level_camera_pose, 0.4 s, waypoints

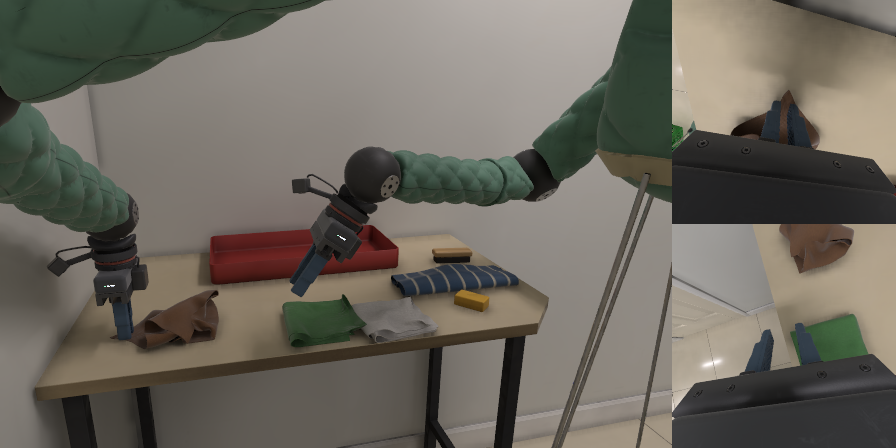R -60 301 700, -56 82 -12, -15 5 99, 32. L -368 403 735, 0 100 0, -22 0 98, 11. Base. Camera 417, 0 28 96, 100 0 0
R485575425444582488485505599032 L408601434500600500478500598011 B500500500

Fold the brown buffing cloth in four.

L408601434500600500478500598005
